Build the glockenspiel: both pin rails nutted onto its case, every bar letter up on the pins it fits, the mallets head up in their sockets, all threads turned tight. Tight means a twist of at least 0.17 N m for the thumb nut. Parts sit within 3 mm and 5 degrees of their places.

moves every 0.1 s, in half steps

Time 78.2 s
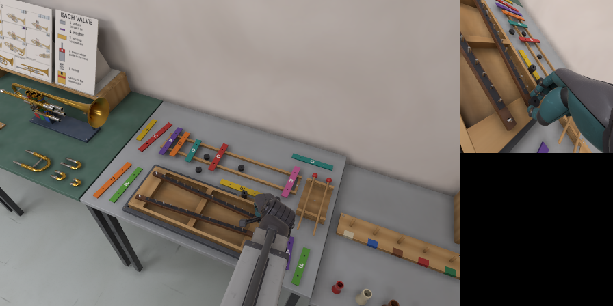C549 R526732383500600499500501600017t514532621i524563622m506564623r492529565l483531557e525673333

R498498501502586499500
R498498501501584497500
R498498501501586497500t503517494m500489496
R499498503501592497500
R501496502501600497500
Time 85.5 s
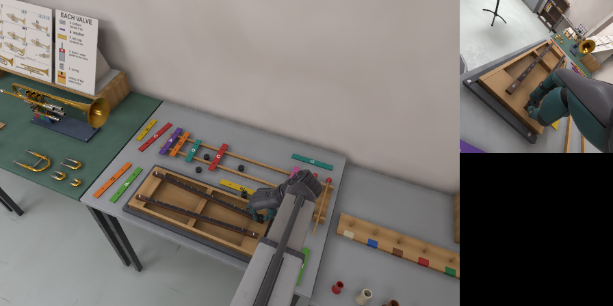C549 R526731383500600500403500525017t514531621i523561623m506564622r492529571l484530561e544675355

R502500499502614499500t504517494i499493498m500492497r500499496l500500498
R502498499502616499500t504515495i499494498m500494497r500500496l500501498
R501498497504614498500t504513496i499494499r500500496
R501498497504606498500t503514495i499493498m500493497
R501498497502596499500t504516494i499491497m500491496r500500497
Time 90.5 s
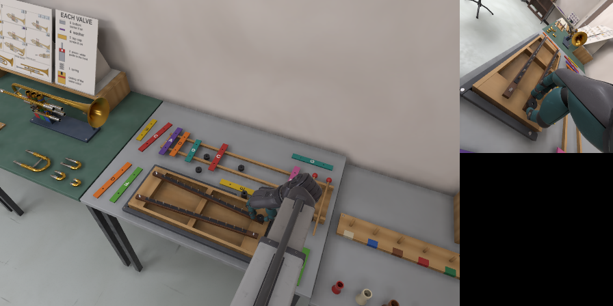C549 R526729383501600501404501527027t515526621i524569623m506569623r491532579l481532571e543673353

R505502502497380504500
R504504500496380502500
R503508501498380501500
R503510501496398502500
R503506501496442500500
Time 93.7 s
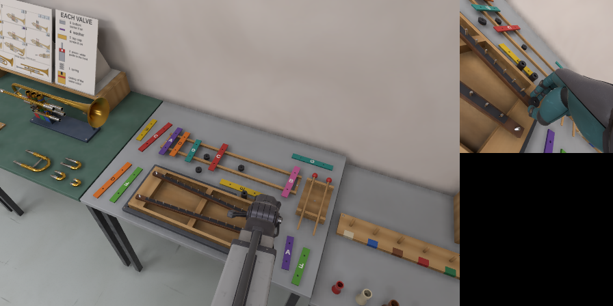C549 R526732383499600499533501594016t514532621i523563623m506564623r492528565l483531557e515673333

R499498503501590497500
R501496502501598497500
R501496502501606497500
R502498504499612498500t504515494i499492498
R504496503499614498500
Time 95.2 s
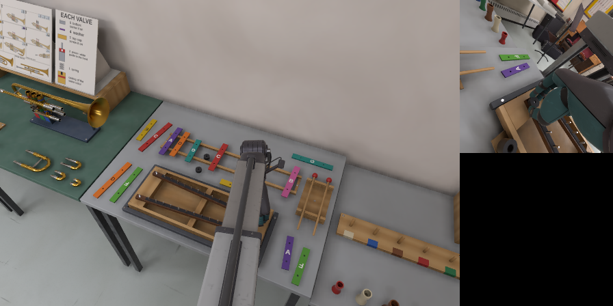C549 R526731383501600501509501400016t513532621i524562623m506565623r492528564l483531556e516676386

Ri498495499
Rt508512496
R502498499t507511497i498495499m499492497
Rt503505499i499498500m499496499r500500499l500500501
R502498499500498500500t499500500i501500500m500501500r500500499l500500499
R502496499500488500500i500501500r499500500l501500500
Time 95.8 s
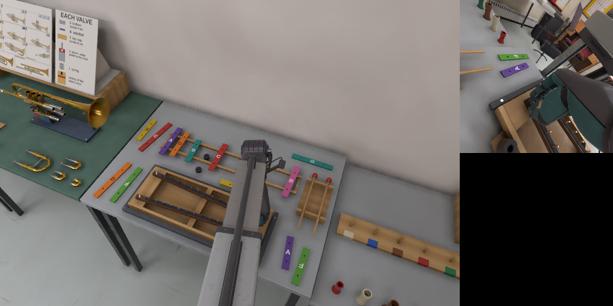C549 R526731383500600500509500400018t513531622i524563623m506565623r492528564l483531556e517676386

R502492499500474500500t500499500r499500500l501500500
R502490499500444500500i500502500m500501500r500500501l500500501
R500490500500410500500t501498500i500504500m500502500r501500500
R500492500500390500500t500497499i500504499m500504499r500500499
R500496500500386500500t500497499i500502499r500500502l500500502
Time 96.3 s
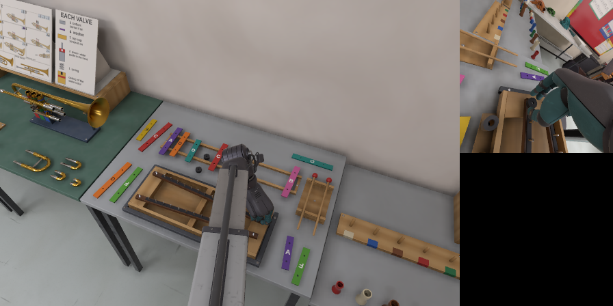C549 R526729383499600500571501430025t513528622i524567623m507569623r492528565l483531556e504674378

R500498500500384500500t501498500m500501500r500500503l500499505
R500500500502384499500i500501500r499502509l500501510
R500498500502384499500t502499500l500501506
R502498499502382499500r500501504l500501504
R501500497502382499500t501500500r500501503l500501502
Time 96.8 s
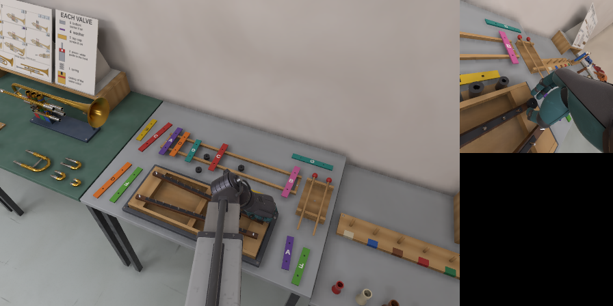C549 R526730383499600499596501526028t515526621i524569623m507569623r492530574l482531565e499672352

R501500497503384501500r500501503l500501502
R501498497503392501500l500501502
R501498497503402501500r500501502l500501505
R504500498503410501500
R505500497503412501500
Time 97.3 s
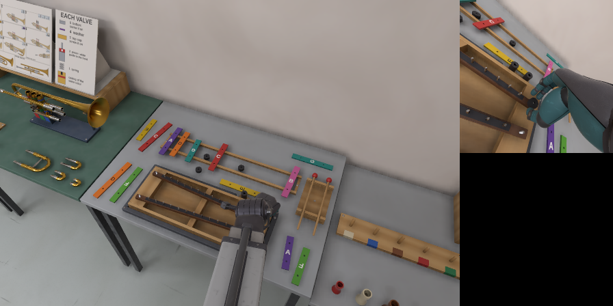C549 R525730383500600499539501592028t515526622i524569623m507569623r492532578l482532570e511672334

R506498499503414501500
R506498499501412502500
R504500500502408504500
R504502503502400504500
R505508502502392504500
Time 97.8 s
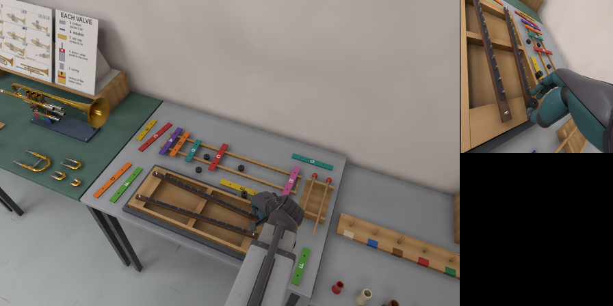C549 R525730382501600500466501594028t515526622i524569623m507569623r492532578l482532570e530672336

R505510502500398504500
R504508500500434504500
hold
hold
R503498501500500500500
R503500501
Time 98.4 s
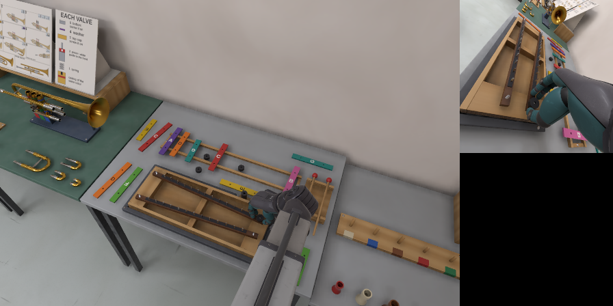C549 R526731383500600500426500567028t515526622i524569623m507569623r492532578l482533570e539674345

Rt500501500m500497499
Rt500504500i500496500m500494499
Ri500493500m500495500
Rt500504500i500497500m500496500
Rt500499500i499496500m500501500
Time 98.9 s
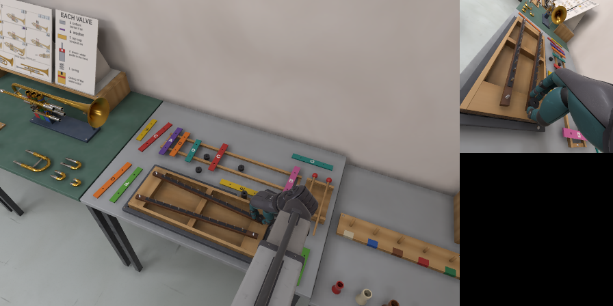C549 R526731383500600500426500567020t515529622i524564623m507565623r492532578l482533570e539674345

Rt501507498m500496498
Rt502520493i498491498m499490496r500499496l501499497
Rt504531486i498486495m499484493l501499496
Rt503523491i499490497m499488496r500499496l502499496
Rt502522491m499489496r500499496l502499496
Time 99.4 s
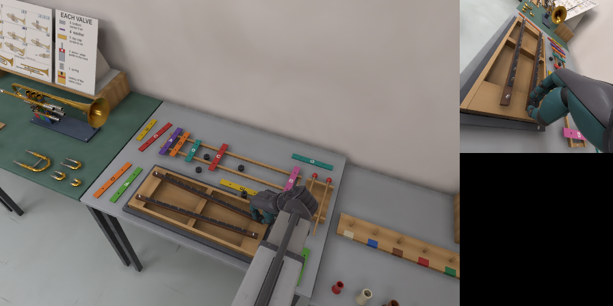C549 R526732383500600500426500567016t515531621i524561622m506563622r492531574l483531566e539675345

R502498499500506500500r500499496l501500496
R502498499500532500500r500499496l501499496
R500498500500560500500r500499496l501499496
R500498500500574500500t504523491i498490497m500489495r500499496l501500496
R501498502502576499500t507526489i497489497m500486494r500499496
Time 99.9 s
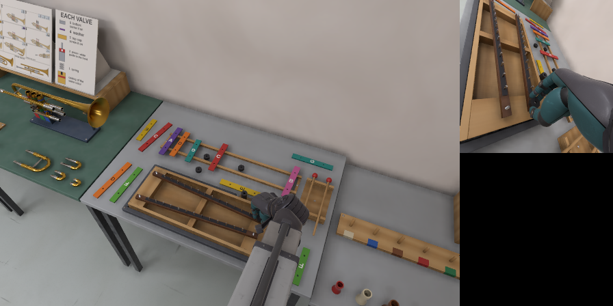C549 R525732382500600500460500592015t510532621i524560622m506564623r492529569l484530559e533674338

R504498503502574499500t510528487i497488496m500484492r500499496
R503498501502576499500r500500496l500500498
R503500501500576500500t511526488i498490496
R503498501500576500500t509524490i498492498m498482492r500500497
R503498501500576500500i498493498m498480492r500500497
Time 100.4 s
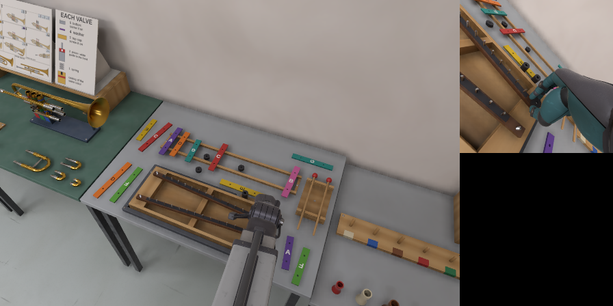C549 R525732383500600500519500598014t511533620i524557621m507567623r492529565l483531556e518673332

R503498501502576499500t510524489m498480491
R506498499499578498500t504521491i499493498m498479492
R507498497499578498500t498512495m497480492
R508500494499578498500t497510495m498483494
R508502494499578498500t496507497i499495498m499485495
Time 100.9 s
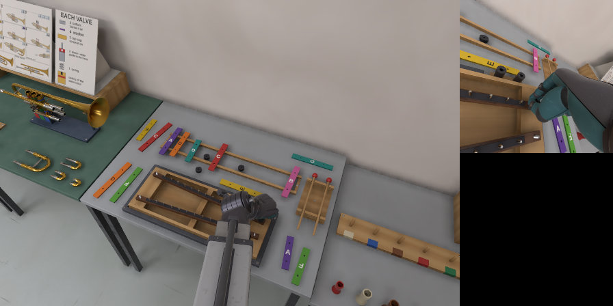C549 R525731384500600502581499559001t521543618i523554621m508565624r492528564l483531556e504673339

R506502495497578499500t496504499i500499499m499487496
R505502493497572499500t496501500i500501500m498489496
R505504491497546499500t496499501i500502501m498489497
R505504491t497502500i500501501m497488496
Rt497506498i500499500m498487496
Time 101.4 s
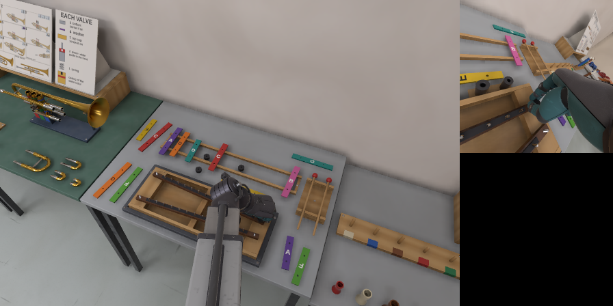C549 R526731384501600502597499523007t519539620i523555621m507566625r492528564l483531556e498674349

Rt497505499i500499500m498488496
Rt498502499i500501500m499492497
Rt499500500i500501500m500498499r500500499
Rt500499500m500501500r500500501
Ri500501500r499500500
Rt499499500i500501500r500500499
Rt499498500i500502500m500501499r500500499
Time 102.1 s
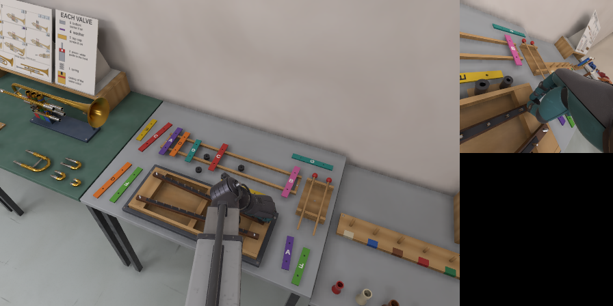C549 R526731384501600502597499523009t521538620i523556621m507569625r492528565l483531556e498674349

Rt498495500i500504501m500503499
Rt497489501i500512502m500505498r500500503l500500505
Rt495484502i501518502r499501506
Rt496490502i500518501m499501499l499501509
Rt498496501i500507500r499503506l499501506
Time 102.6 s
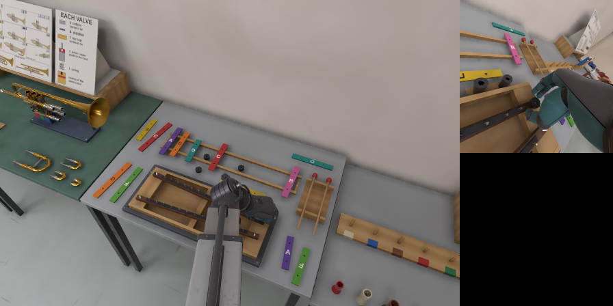C549 R526731383501600501597499522034t516524622i524573623m507573623r492529570l483531562e498674349

Ri500499500r500502505
Ri500496500m500499500r500501503l500501502
R502500499r500501503l500501502
Rr500500503l500501505
hold
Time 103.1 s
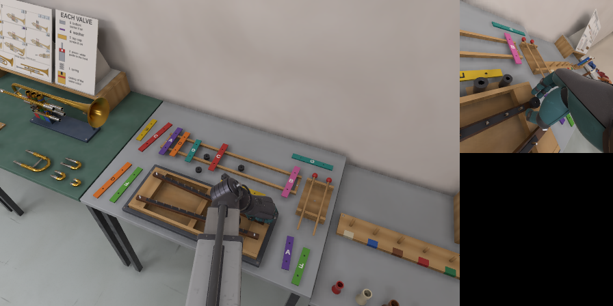C549 R526731383501600501597499522033t516524622i524572623m506572623r492531577l482532569e498674349

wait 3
R502502499
hold
R503502501
hold
Rt499500500
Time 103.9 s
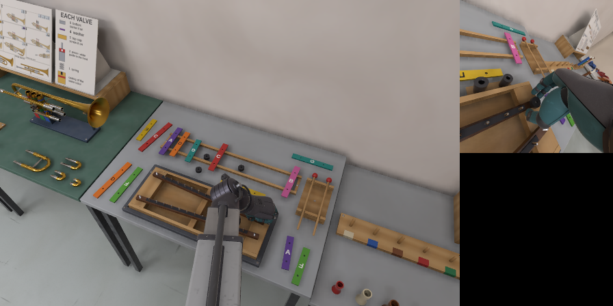C549 R526732383501600501597499522033t516524622i524572623m506572623r492531578l482532570e498675349

hold
R499488503
R495472507498498501500
R480464523498490501500
R459468544500478500500
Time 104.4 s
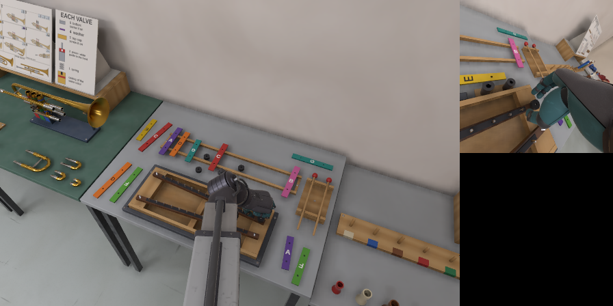C549 R522726387501600500596499527033t515524622i524572623m506572623r492531578l482532570e497671351

R445480560500460500500
R438494565501440502500
R437504568501424502500
R438510565501416502500
R440512564501412502500
